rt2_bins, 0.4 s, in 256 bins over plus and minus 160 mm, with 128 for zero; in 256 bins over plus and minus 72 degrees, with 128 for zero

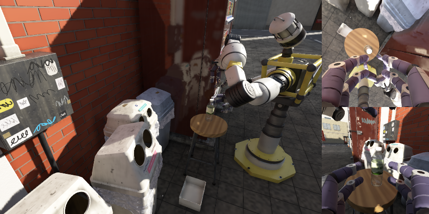R 371 461 699, 5 100 -6, 100 -4 5, 89, tips 29 -58 235, 29 57 234, -29 57 234, -29 -57 234. L 377 522 927, 20 -3 -98, 85 -49 19, 45, tips 29 35 235, 29 -35 234, -29 -35 234, -29 36 235. Camera -320 1735 1440, 66 -57 -48, -66 -75 -1

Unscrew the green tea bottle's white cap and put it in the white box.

0 132 136 124 130 133 124 142 128 128 128 128 128 128 128 128 128 128 128 128 125 133 79 131 143 122 198 128 128 128 128 128 128 128 128 128 128 128 128
